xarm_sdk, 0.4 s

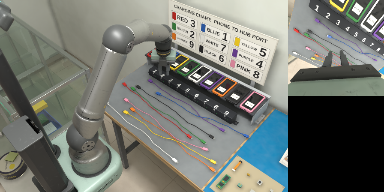R 560 77 1015, 2 2 -100, 59 -81 0, 24. Base. Camera -172 -628 1879, 45 54 -71, 72 -69 -7
arm.set_servo_cartesian([560.2, 76.5, 1015.1, -179.8, -1.6, 36.2])
arm.set_gripper_position(189)
base.move(0.0, 0.0, 0.0)

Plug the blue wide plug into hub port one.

arm.set_servo_cartesian([563.2, 107.1, 972.9, -180.1, -3.2, 61.9])
